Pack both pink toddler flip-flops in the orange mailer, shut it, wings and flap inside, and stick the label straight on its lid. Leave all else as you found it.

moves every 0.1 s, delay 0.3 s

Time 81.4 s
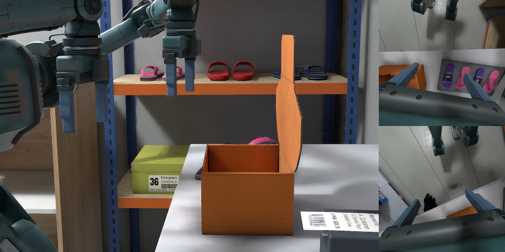C510 R454547494500600500533500594110e401503441 L497539556500600500534500594110e476495628

hold
B501498502
B505494505
B510488511
B516481517
B521475522
B525471526
B528468529
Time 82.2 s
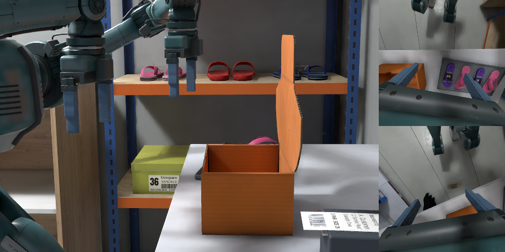C510 R459547490500600500530500596110e406503437 L500539554500600500530500595110e476495625

B529466531
B531464532
B531464532
B530466531
B527468530
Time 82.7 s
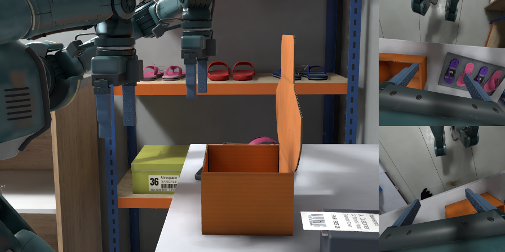C510 R475547478500600500519500598110e428503420 L509539546500600500520500598110e478495615

B524471526
B521475522
B517481517
B511487512
B505493507
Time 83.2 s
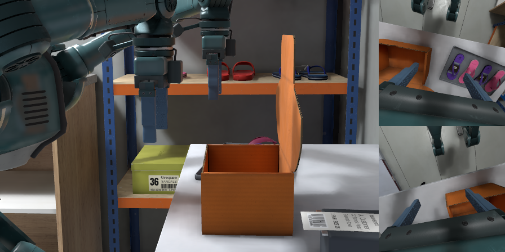C510 R490547470500600500510500599110e450503406 L517539540500600500511500599110e480495605

hold
hold
hold
hold
R500500498500501500460 L500500501500501500460
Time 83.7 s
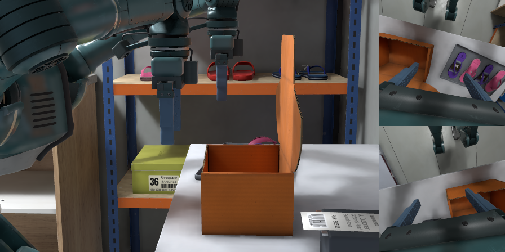C510 R493547468500600500508500600110e455503404 L519539539500600500509500600110e481495603

R500500490499503498460 L500500508500503500460
R500500478499506495460 L501502516500506500460
R501500463498510492460 L504509526500507500467
R504499453497513490460 L506517534500507500500
R512497449497513491460 L508524538500505500500
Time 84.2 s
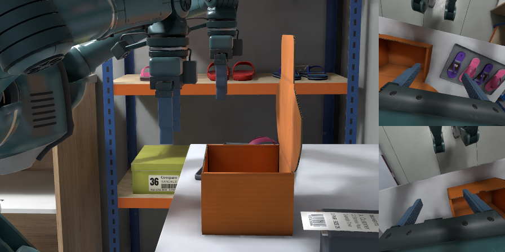C510 R493547464503600499512500599090e452504401 L519539543500600500513500599092e480496606

R520496449497512492468e475509484 L509527538500504500500e490516526
R526496449498511493500 L509529538500504501500e490515523
R528494449498510493500 L508528538500504500500
R529494449497510493500 L508528538501503500500
R528494451497509493500 L509528538501503500500
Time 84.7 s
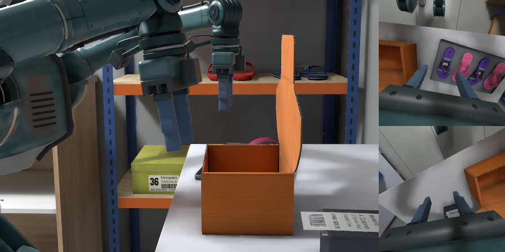C510 R500546438518598493534501594045e438510391 L524551561500600499523501597068e476505619

R523495459498508494500 L509528538500503500500
R517497470498506496500 L508527537500503500500
R510498484 L506523531500503500500
L505517522
R501500500500500499500 L503508512
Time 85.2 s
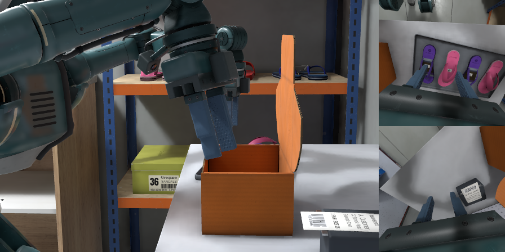C510 R512543416526596486548500588040e435513388 L528566581500600500528500596068e470514629

hold
R500500500 L500500500
hold
hold
hold
hold
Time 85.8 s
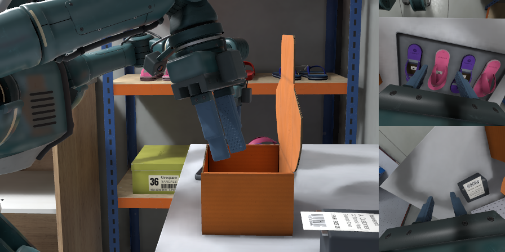C510 R513543414527595485548500588040e435513388 L530570587500600500530500595068e469516631

L504506499e503499497
L508514498e505499495
L511524497500499500500e509505493
L513529497
L512530497500499500500
L509527498
L506522498
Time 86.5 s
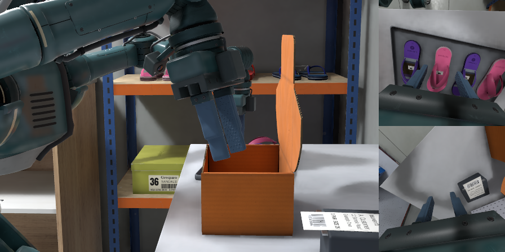C510 R513543414527595485548500588040e435513388 L534579586500600500529500596068e472518628

L505516499
L502508499
hold
hold
hold
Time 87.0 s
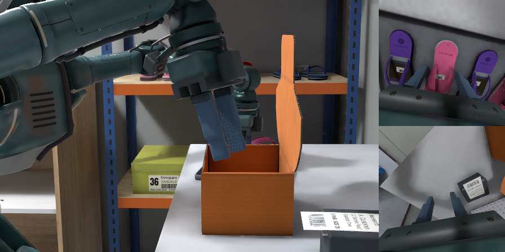C510 R514543414527595485548500588040e435513388 L537589585500600500529500596068e475522626

L500500500500500500470
hold
hold
L500500500
L500498500
L500492500
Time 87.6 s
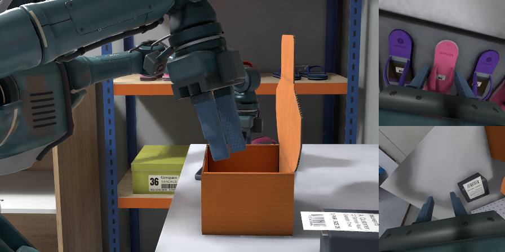C510 R513543414527595485548500588040e435513388 L537589585500600500529500596054e475522626

L500482500
L500472498
L499466496500498499500e498484499
L498468490499488499495
L496474485497477498500
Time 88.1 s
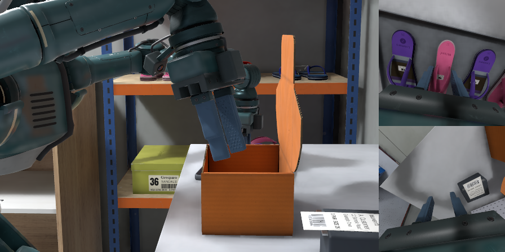C510 R513543414527595485548500588040e435513388 L537584585500600500529500596041e475520626

L494480480496471497500
L493482478495470497500
L493483477495470497500
L494483477495469497500e497489499
L494483477495469497500e498487497
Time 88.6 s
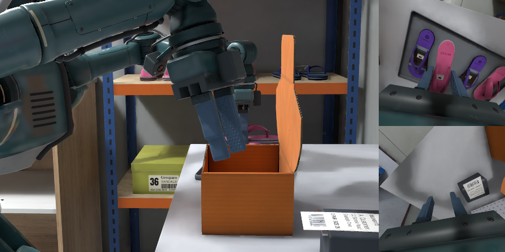C510 R513543414527595485548500588040e435513388 L535570578504600496496504600040e473515626

L494483477496469497500
L494484475496469497500
L496486471495469496500
L498488463495470496500
L501491455495469497500e515483473
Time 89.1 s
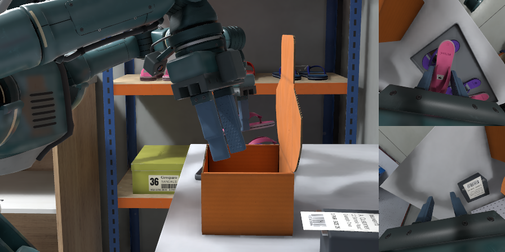C510 R513543414527595485548500588040e435513388 L531561566513599493445513582040e473509624

L503493448495469497500
L503494446496469497500
L503494445495469496500
L503495443495471496500e517485449
L501497441497482497500e515489447
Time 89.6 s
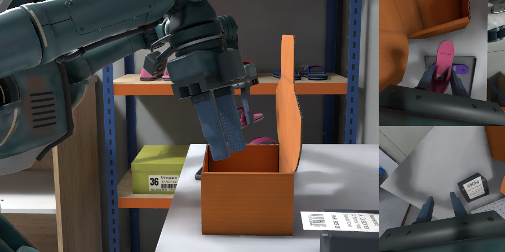C510 R513543414527595485548500588040e435513388 L531556544522597494411523540040e481501609

L499499439499493499500e513494444
L497501438e511500444
L497502440e507502445
L497502449
L498501463
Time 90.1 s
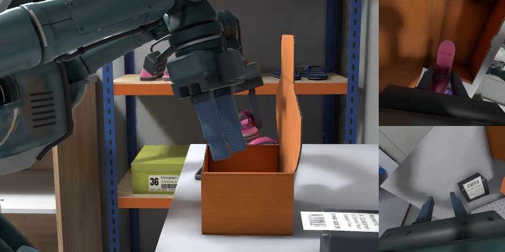C510 R513543414527595485548500588040e435513388 L531555513527596498404527508040e488497581

L500500481
hold
hold
hold
hold
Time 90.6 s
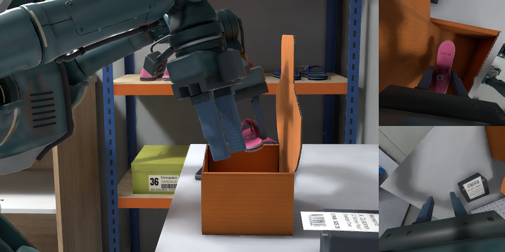C510 R513543414527595485548500588040e435513388 L529555494527596498404527508040e489498565

L501507500
L503516501
L505526501
L506532501
L507536500e505515497
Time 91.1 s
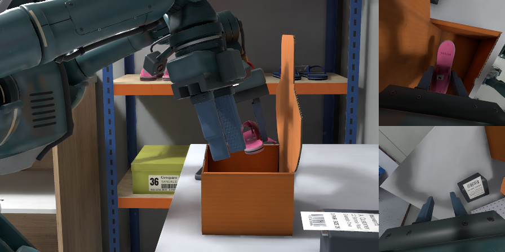C510 R513543414527595485548500588040e435513388 L530560494527596498404527508040e489500566

L507536500
L506531500
L505527501
L505523501
L504521500
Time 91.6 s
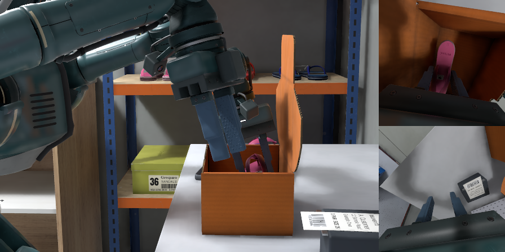C510 R513543414527595485548500588040e435513388 L533576494527596498404527508040e492508564

L503516499
L502512500
L501507500
hold
hold
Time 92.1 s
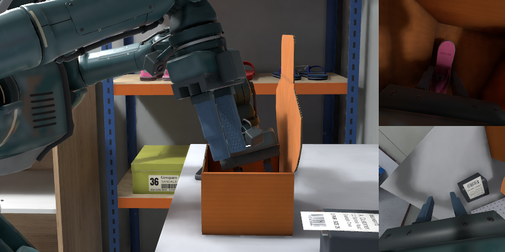C510 R513543414527595485548500588040e435513388 L535586494527596498404527508040e494514563

hold
L500499500500500500517
hold
hold
hold
L500496500
